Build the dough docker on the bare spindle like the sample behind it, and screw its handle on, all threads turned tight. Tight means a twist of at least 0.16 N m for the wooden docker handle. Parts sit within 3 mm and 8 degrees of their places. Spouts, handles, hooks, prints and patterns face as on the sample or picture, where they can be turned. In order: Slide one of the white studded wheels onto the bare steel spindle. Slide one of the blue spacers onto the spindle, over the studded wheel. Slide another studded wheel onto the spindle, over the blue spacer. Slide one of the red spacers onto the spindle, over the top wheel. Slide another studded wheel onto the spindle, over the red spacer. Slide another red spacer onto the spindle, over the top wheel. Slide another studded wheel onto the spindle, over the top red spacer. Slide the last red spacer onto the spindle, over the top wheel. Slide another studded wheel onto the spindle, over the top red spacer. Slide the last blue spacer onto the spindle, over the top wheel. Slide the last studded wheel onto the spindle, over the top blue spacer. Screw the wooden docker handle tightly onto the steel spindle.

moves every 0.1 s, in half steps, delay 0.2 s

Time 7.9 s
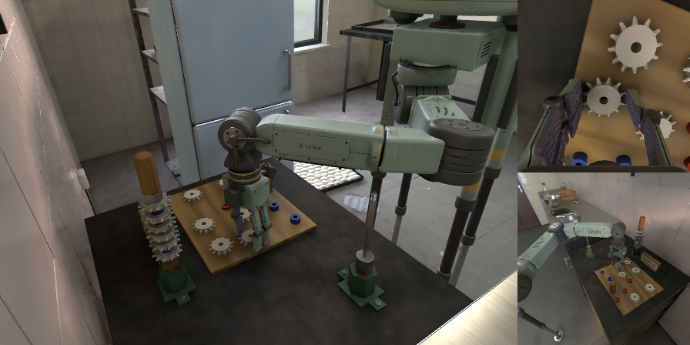C531 R487622393500600500425500567053e576567376

R504446498
R511426494
R522412488
R538408483
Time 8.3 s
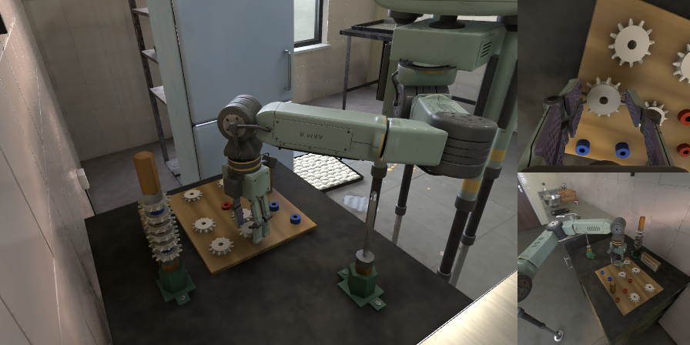C531 R488612392500600500425500567053e577562376

R550414479500502500500
R562418473
R568426469501502499500
R573432467501504499500
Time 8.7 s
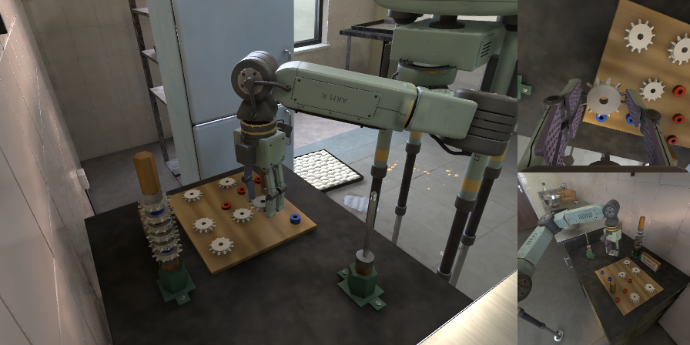C531 R499593388499600499426500567053e586553377

R576432467
R576436467e568450518
R575438461500502497500e570450522
R575442458e561470517
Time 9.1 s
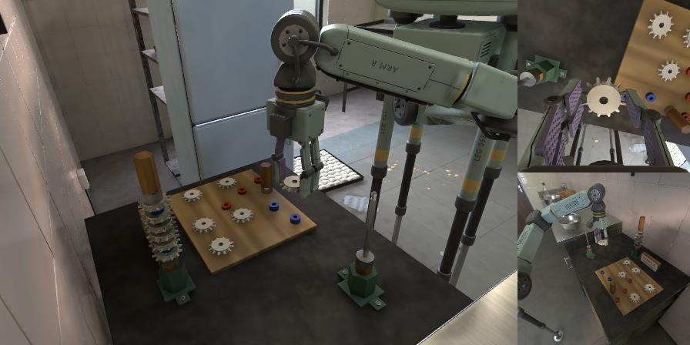C531 R514578381499600500427499569053e601546378

R575452447500504500500e555490511
R572466439
R563484433
R551498435500502497500
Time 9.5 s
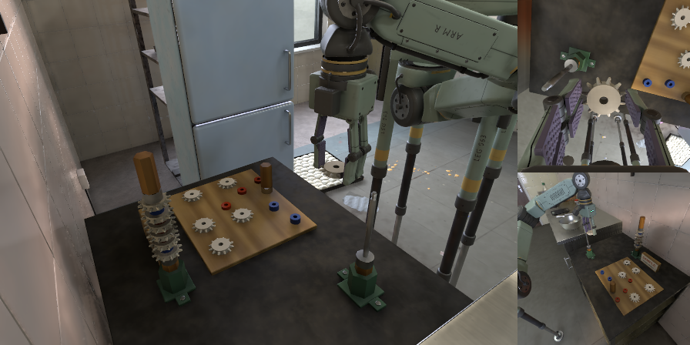C531 R531567370499600500429499570053e613542381

R534506450
R519506468
R507504487
R501502496
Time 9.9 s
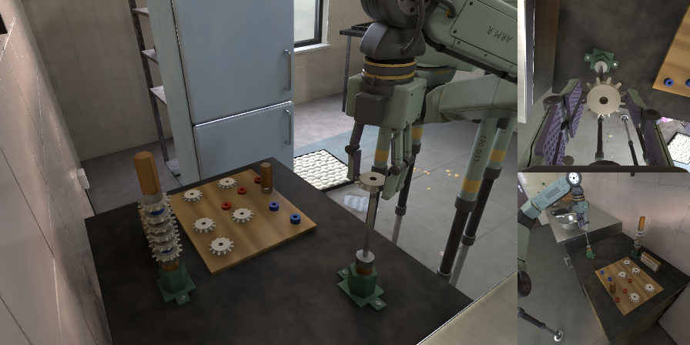C531 R539567359500600500429500571053e618544381

hold
R500500500
R500502500
R499510501
R497522503
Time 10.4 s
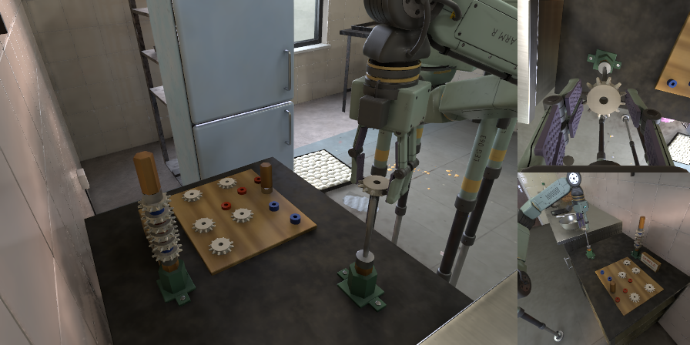C531 R539568358500600500429500571053e618545381

R499530501e516500504
R500538500e521490509
R501542501497500503500e524500506
R501544501496500507500
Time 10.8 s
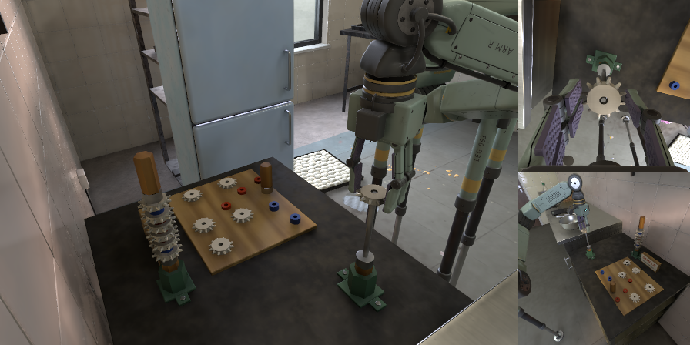C531 R539574359501600500429501571053e620544382

R501540501489500512500
R501534501482500519500
R503532503478500523500
R504534501475500526500
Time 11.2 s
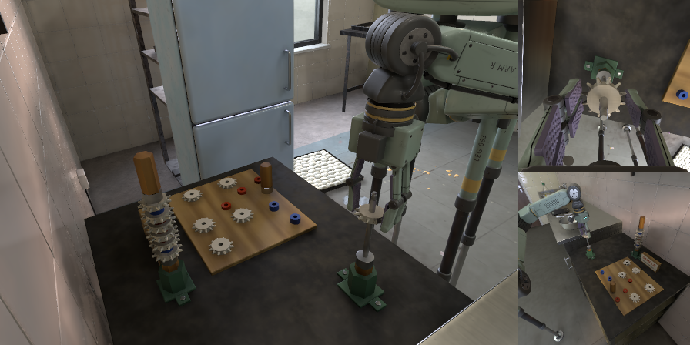C531 R539583359492599492429500571053e628549383

R501534501475500526500
R503534503475500526500
R503532503475500526500
R503532503478500523500
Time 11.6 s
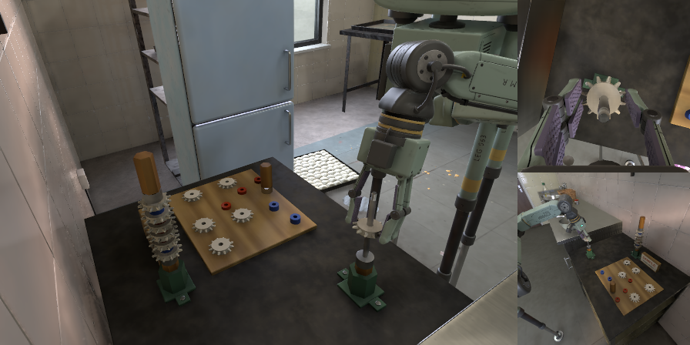C531 R540590359473593473429500571053e642559387

R501528501485500516500
R501524501492500509500
R500524500500500500500
R500528500506500494500
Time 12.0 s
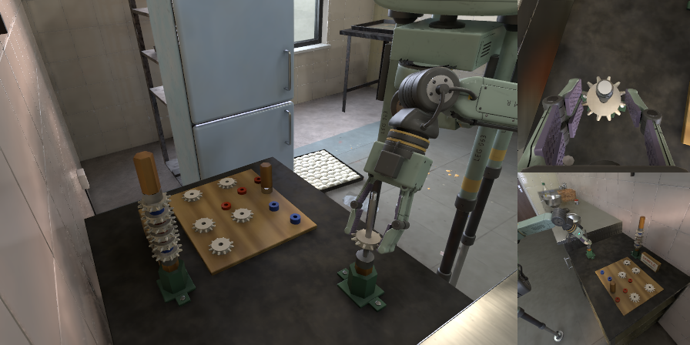C531 R540597360462584462429500571053e651567390

R500528500506500494500
R500526500503500497509
R499516501
R499506501
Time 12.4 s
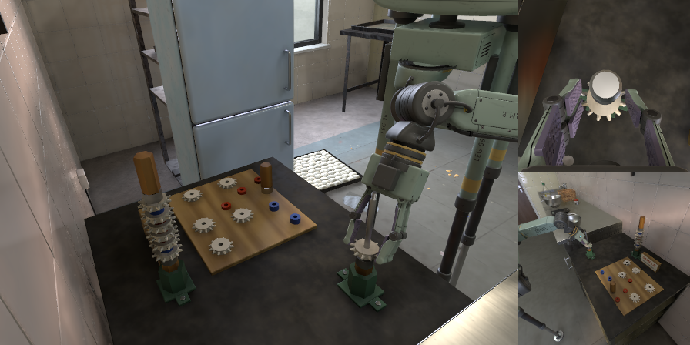C531 R540603360464586464429500571054e650569389

hold
hold
hold
R501486499
R501468499503500497500
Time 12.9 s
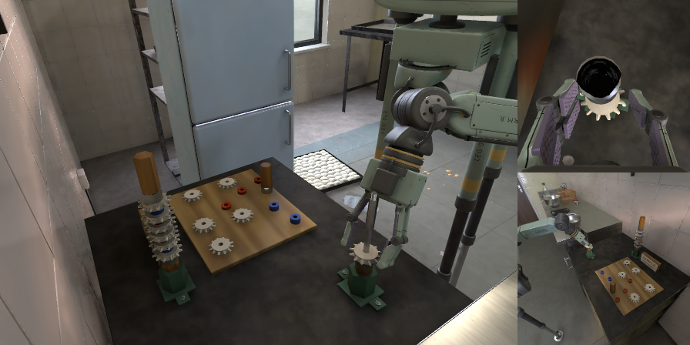C531 R540603360465587465429500571062e650569389

R499444499510500490500
R497422497517500483500
R497402497522500477500
R497394497526500475500
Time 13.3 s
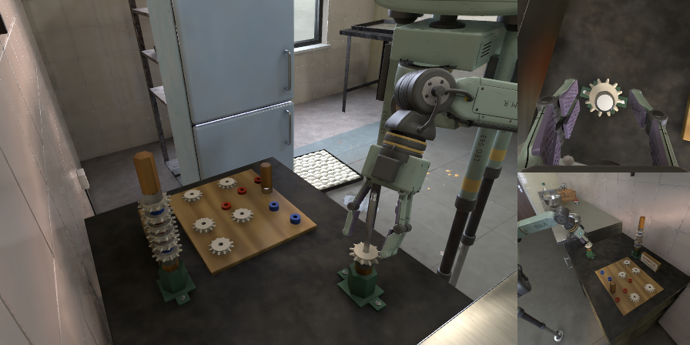C531 R540592359471591470429500571062e645560388

R494396500525500477500
R492404506522500477500
R482424527519500480500
R472452550517498483500
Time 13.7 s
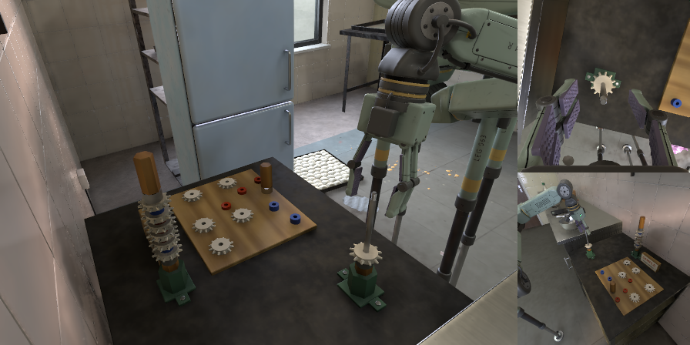C531 R539570360487598488429500571062e629543385

R461486570512498487500
R451512586510498490500
R451538589507498493500
R454556586504498496479e467498494
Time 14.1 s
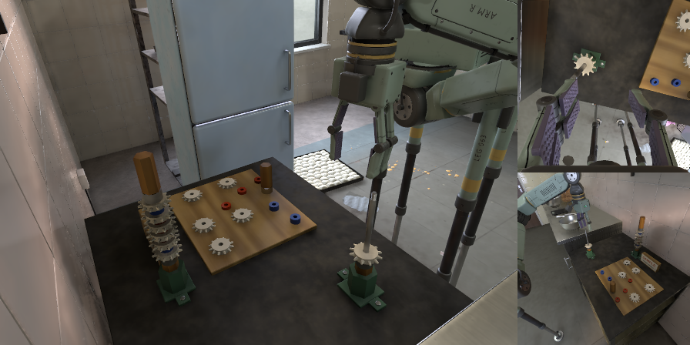C531 R531565374498600498429500570062e616536385

R458568576e476504494
R462576572503498500500
R464584567
R465588563501498501500e460550473
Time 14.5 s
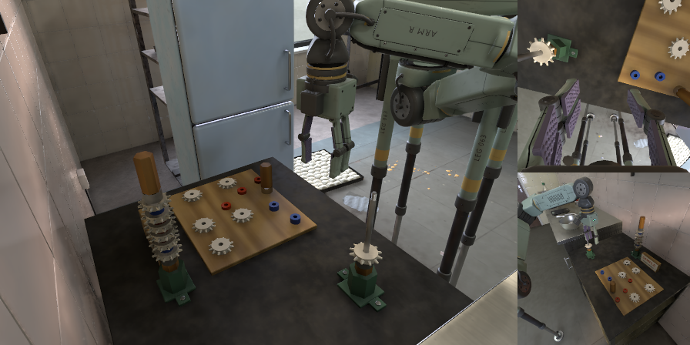C531 R522579391500600500428500569052e609537383

R469594559e458558471
R473596552500498500500e465546478
R481592537
R487586526
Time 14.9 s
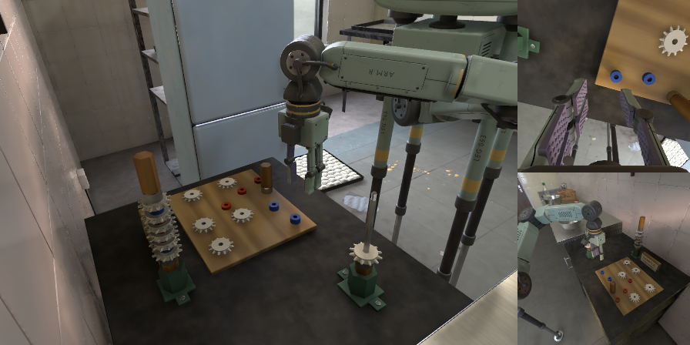C531 R515599404501600500427501568041e600547378

R492566514
R497542506
R500516500500498503500
R500504500
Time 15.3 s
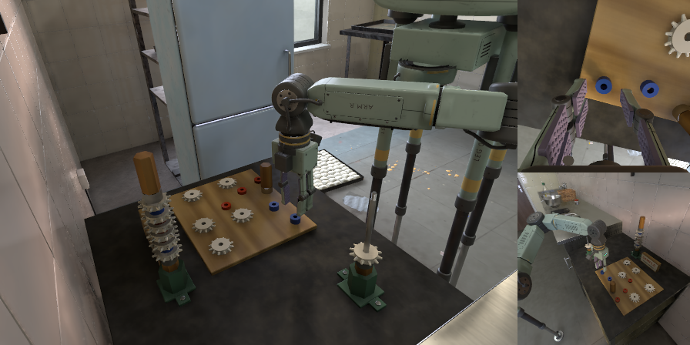C531 R513613408501600500427501568041e597553376

R500500500500500500500
hold
hold
R500510500
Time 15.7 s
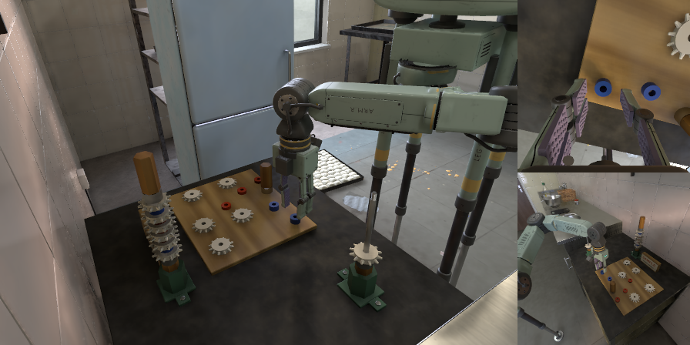C531 R513614408500600500426500568041e597553376

R500522500
R500530500
R500528500500500500478
R500518500
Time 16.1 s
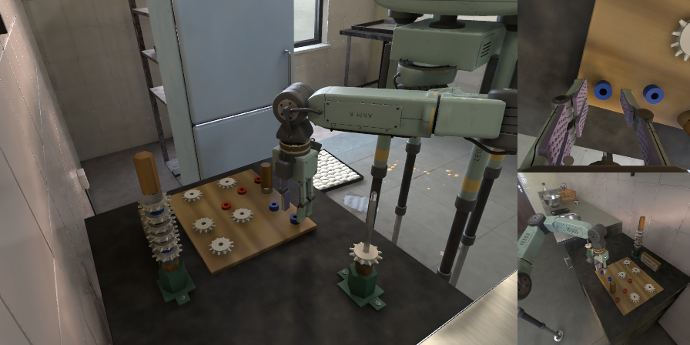C531 R513618408500600500426500568041e597555375

R500508500
hold
hold
hold
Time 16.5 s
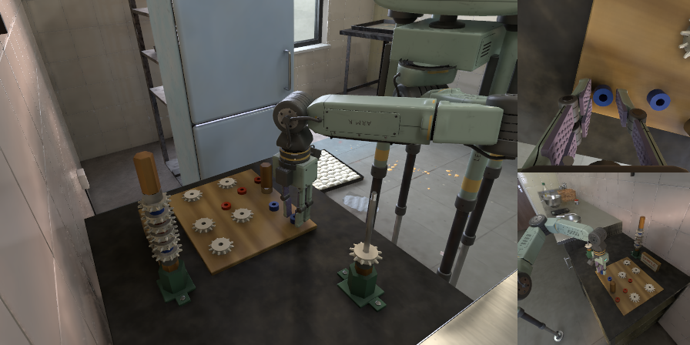C531 R513621408500600500426500568024e597556375

hold
R500498500500500500495
hold
R500500500
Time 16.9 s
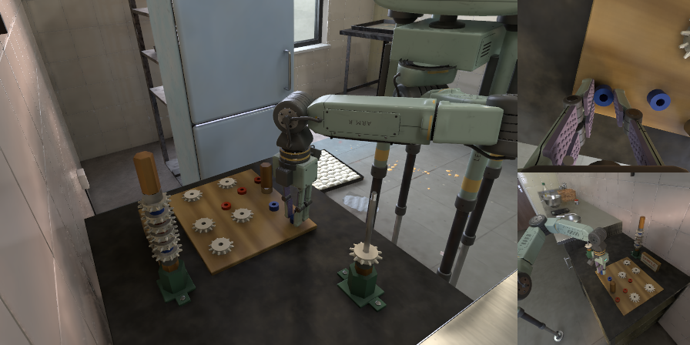C531 R513620408500600500426500568023e597556375

hold
R500498500
R500486500
R501470499
R503444494
R505418489
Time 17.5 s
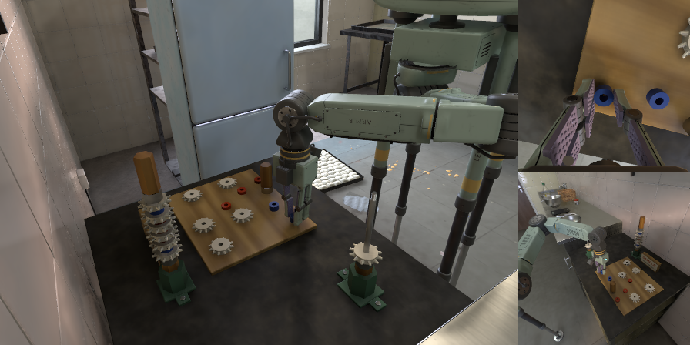C531 R513618408500600500426500568023e597554375

R512404478
R519398466
R526404453
R530406443
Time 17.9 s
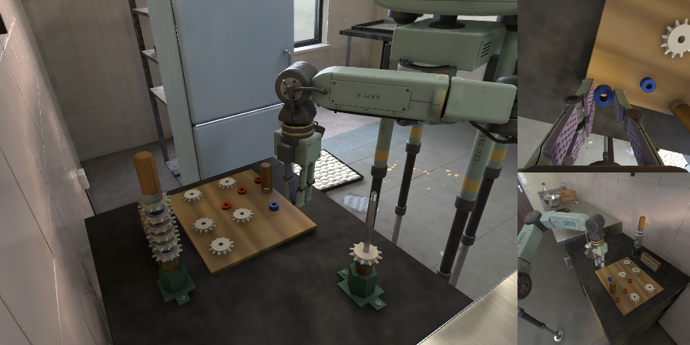C531 R515600404500600500426500568023e602547378

R532412440
R535416434e530474515
R538420428e529474516
R539426427
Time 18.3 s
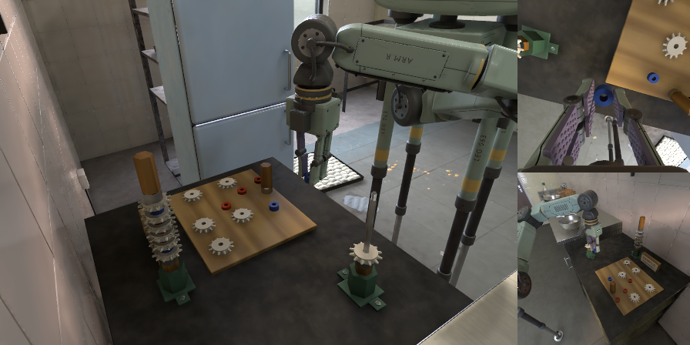C531 R521580392500600500426500568023e609542381

R543440420
R546458411
R547482410
R543504420
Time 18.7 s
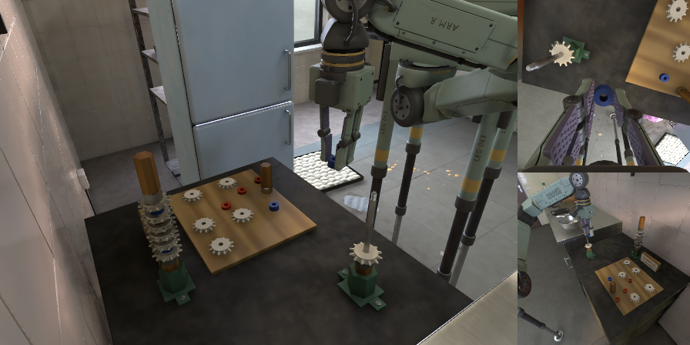C531 R530565375500600500426500568023e614539383

R531512438
R519510463
R508506483
hold
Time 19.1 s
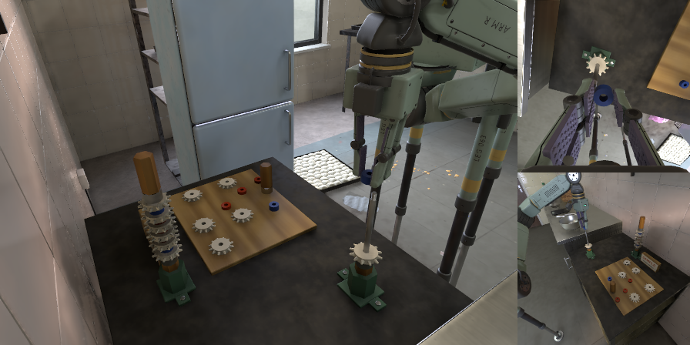C531 R538565360500600501426500568023e617542382

hold
hold
R501510501
R501522501
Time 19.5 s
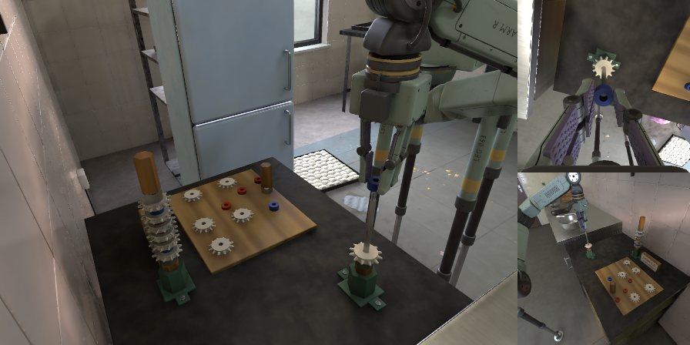C531 R539566359500600500426500568023e617542382

R501530501
R499536501e513512498
R500546500
R500556500
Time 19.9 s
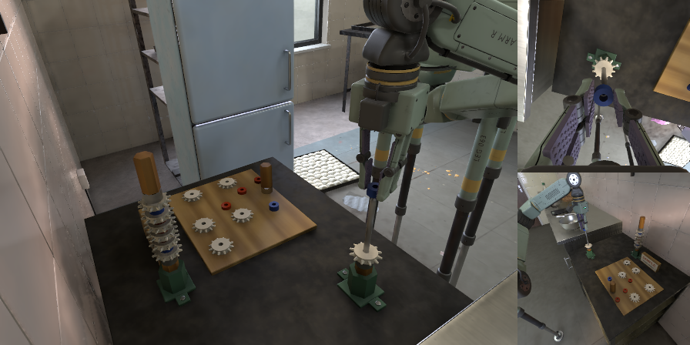C531 R539571359500600500426500568023e619545381

R500562500e517522497
R500562500e518504504
R500564500e518506504
R500560500e516518498
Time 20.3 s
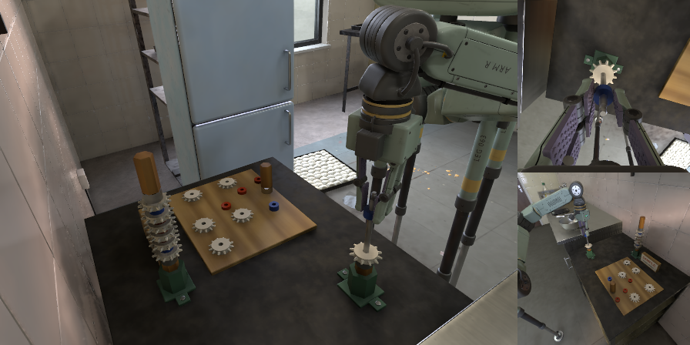C531 R539583359500600500426500568023e623549381

R500546500
R500530500500500500510
R501516501500500500509
hold
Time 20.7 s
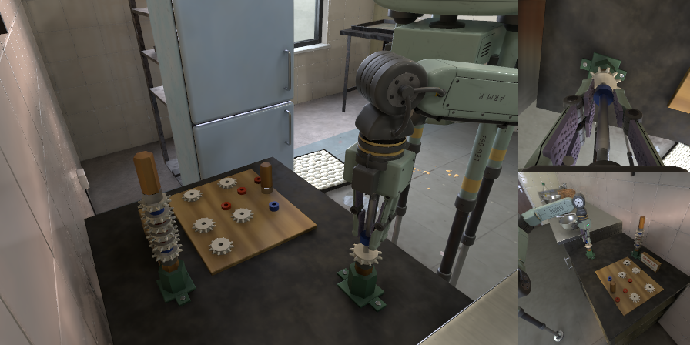C531 R539594359500600500426500568023e625552380

hold
hold
hold
R499486499500500500538
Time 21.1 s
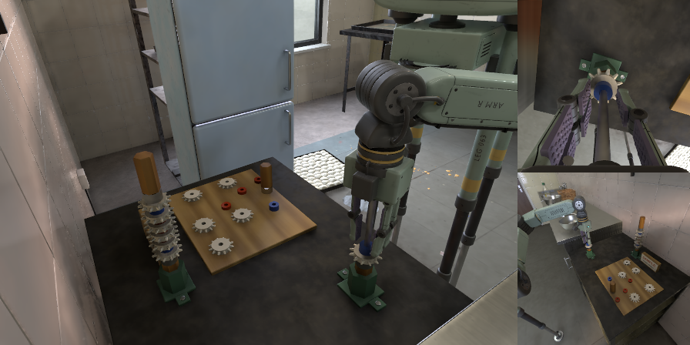C531 R539596359500600500426500568032e625552380

R499470499
R500444500
R501422501
R500402500
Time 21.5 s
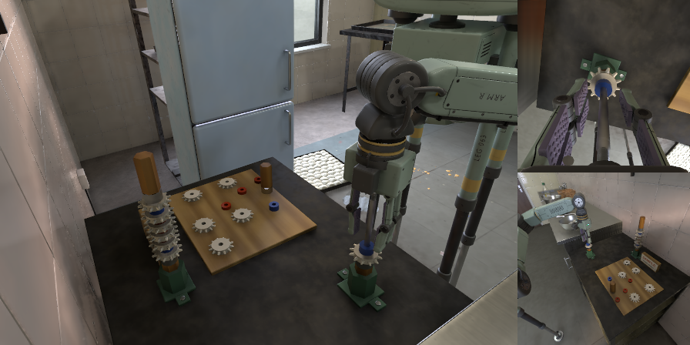C531 R539589359500600500426500568047e624550381

R497400503
R490414513
R482432527500502500500
R467464549500504500500
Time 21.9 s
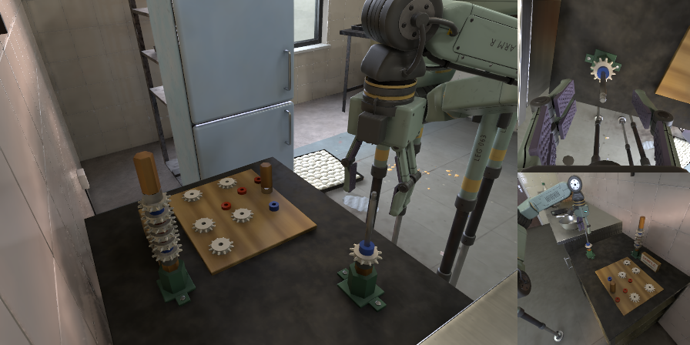C531 R538569360500600500426500568070e619540384

R452490565500506500500e470478505
R432516563500506500500
R421534552500506500500
R413546536
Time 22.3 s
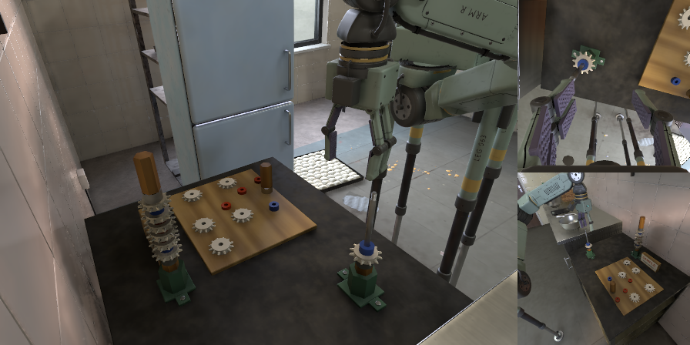C531 R528565372500600500429500570070e612536384

R407554528500504500500
R409556524501506501500
R409556521
R410556519499504501500
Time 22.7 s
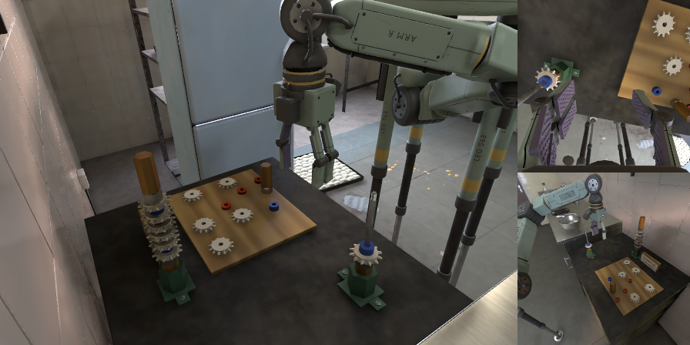C531 R509576379501600500432500573070e596539381

R407558519499506501500
R407560519
R411564518501504501500
R420570515499504501500
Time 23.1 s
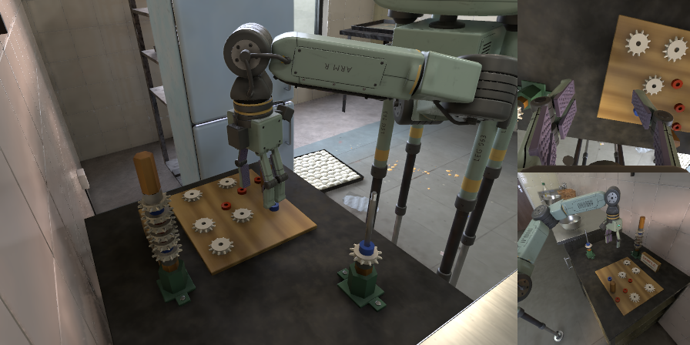C531 R489588384501600500434500575070e577545381

R430578513499504501500
R446582510500504503500
R463582507500504503500
R480564503
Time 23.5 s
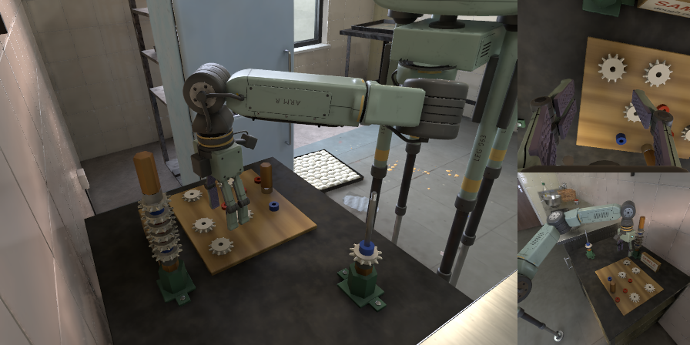C531 R474605387501600500436500577070e563553383

R493538499499502501500
R499518499
hold
hold
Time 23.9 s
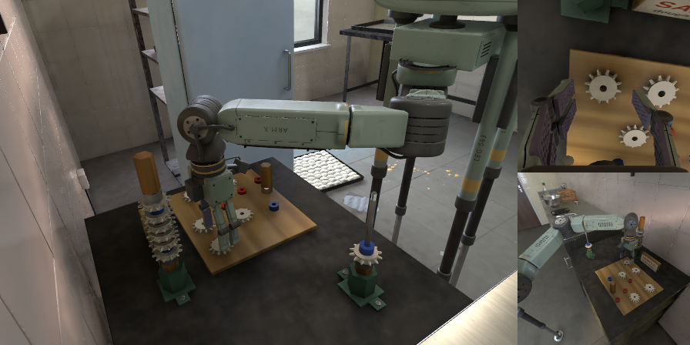C531 R471614387500600500438500578070e561558383

hold
R500506500
R500514500
R501524501500498500500
R503532500e503506497
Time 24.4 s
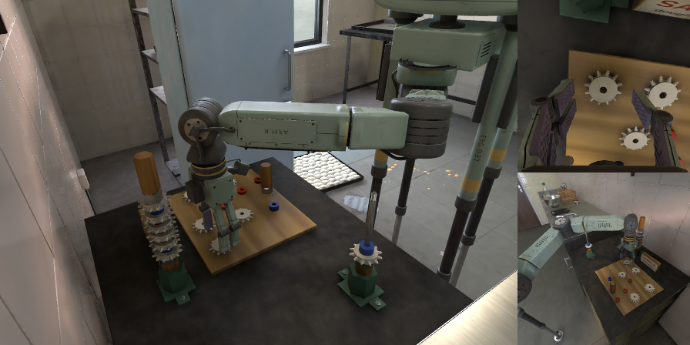C531 R471616387500600500438500578070e561559382

R500530500
R500518500500500500479
R500510500
hold
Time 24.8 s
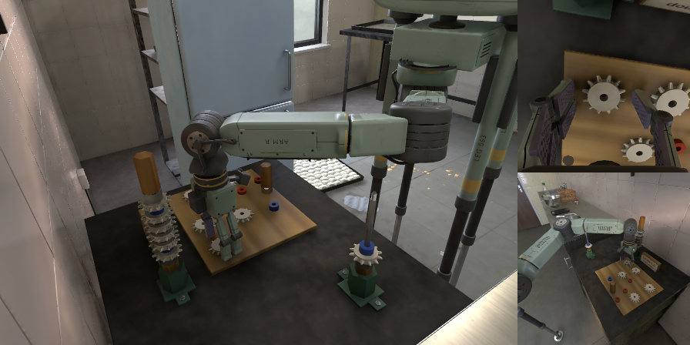C531 R471622387500600500437500578069e562560382

hold
hold
hold
R500488500
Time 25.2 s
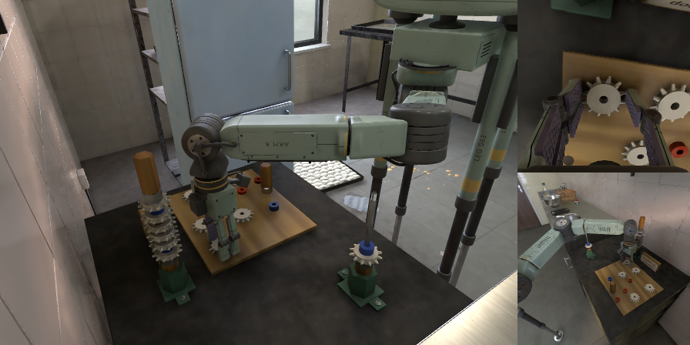C531 R471622387500600500437500578053e562561382

R500474500500500500495
R504450498
R511430497
R528416494501498499500
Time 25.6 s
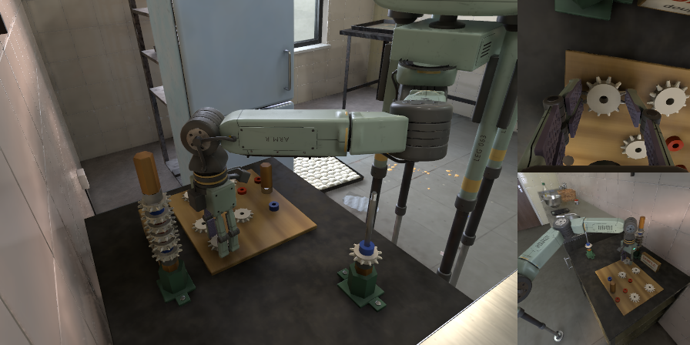C531 R472617387500600500437500578053e562558382

R544414489501496499500
R558418486
R569426483500496500500
R579436481
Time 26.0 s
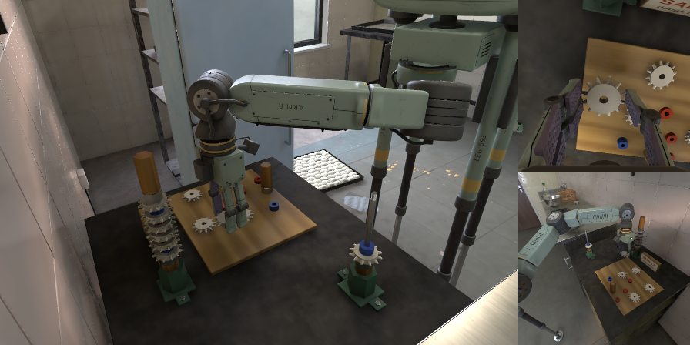C531 R480598385499600500436500577053e570549382

R583442479501496499500
R587446478500494497500
R586446479500494497500
R586446479501496499500
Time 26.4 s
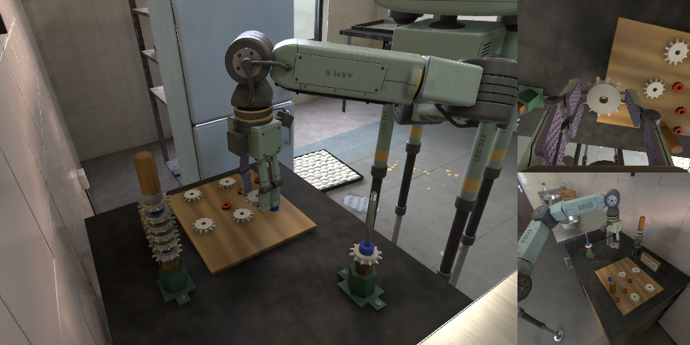C531 R498585381499600500433500574053e587542381

R587446478501496499500
R587450475501494499500
R587452469501494499500
R584460461501496499500e565486515
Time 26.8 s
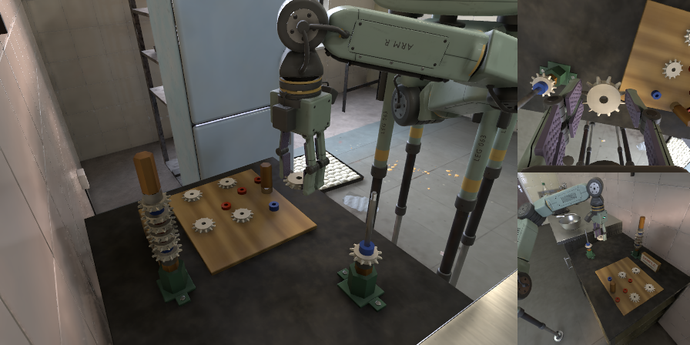C531 R517573376499600500430500572053e603538382

R579470451501494499500
R569486442
R554500441499496499500
R536506454499496499500
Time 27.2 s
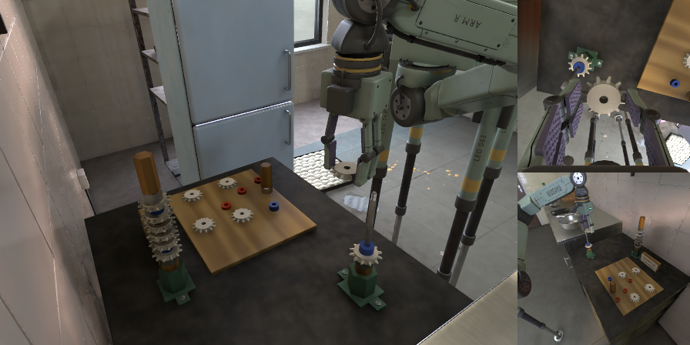C531 R534567366499600501428499569053e616537384

R519506471
R507504487
hold
R500500500
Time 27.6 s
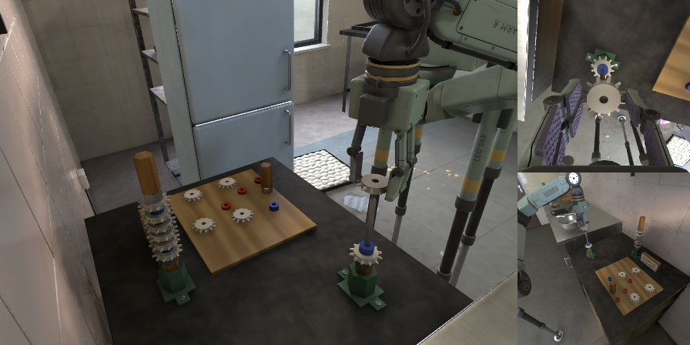C531 R539568359500600500427500568053e619539384

hold
R500500500
R500508500
R500518500
R500528500
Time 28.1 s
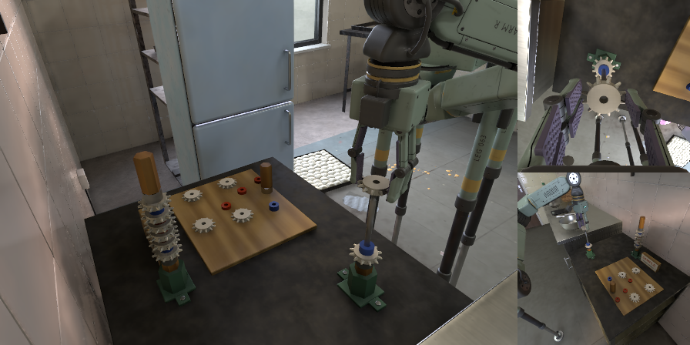C531 R539568359500600500427500568053e620539384

R500534500
R500544500
R500550500
R500558500
